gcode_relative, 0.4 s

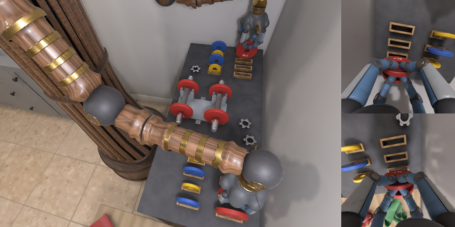R 703 -390 919, 0 0 -100, 59 -81 0, 16, tips 0 -19 176, 17 -5 175, -2 17 175, -17 5 175. L 701 381 927, 0 0 -100, -59 -81 0, 16, tips 0 19 176, 18 5 175, -2 -17 174, -17 -5 175. Base. Camera 583 -547 1621, -21 50 -84, 96 26 -9

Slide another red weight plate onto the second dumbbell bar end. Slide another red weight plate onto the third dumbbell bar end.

T1 G91 G1 X-17.9 Y35.2 Z21.3 A0.0 B0.0 C0.0 S1.0
T1 M100 (thumb) 0.0 1.0 -0.7
T1 M100 (index) 0.6 2.5 0.2
T1 M100 (middle) 1.3 -0.5 -0.5
T1 M100 (ring) -0.1 -2.4 0.0
T2 G91 G1 X-57.7 Y-45.1 Z43.9 A0.0 B0.0 C0.0 S1.1
T2 M100 (index) 0.3 -2.4 0.5
T2 M100 (middle) 0.9 0.0 -0.5
T2 M100 (ring) -0.2 3.9 -0.8
